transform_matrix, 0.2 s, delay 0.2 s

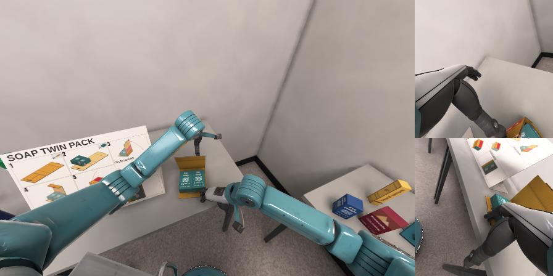R 360 39 17, -1 -5 -100, 29 96 -5, 96, tips 15 -12 123, 21 106 124, 4 106 125. L 554 163 147, 4 1 -100, -95 -31 -4, 96, tips 15 23 117, 21 -117 117, 4 -118 118. Base. Head 14 43. Camera 143 19 584, 71 17 -68, 23 -97 0
right matrix: -0.957 0.291 -0.011 0.360 0.292 0.955 -0.050 0.039 -0.004 -0.051 -0.999 0.017; gripper: 0.096; thumb: 0.015 -0.012 0.123; index: 0.021 0.106 0.124; middle: 0.004 0.106 0.125
left matrix: 0.309 -0.950 0.040 0.554 -0.951 -0.309 0.012 0.163 0.001 -0.042 -0.999 0.147; gripper: 0.096; thumb: 0.015 0.023 0.117; index: 0.021 -0.117 0.117; middle: 0.004 -0.118 0.118
base: 0.000 0.000 0.000
head: 0.236 0.748

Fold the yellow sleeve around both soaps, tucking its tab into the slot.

right matrix: -0.957 0.291 -0.011 0.360 0.292 0.955 -0.051 0.039 -0.004 -0.052 -0.999 0.017
left matrix: 0.310 -0.950 0.032 0.490 -0.951 -0.309 0.012 0.142 -0.002 -0.034 -0.999 0.127; thumb: 0.014 0.025 0.116; index: 0.022 -0.117 0.117
head: 0.235 0.748
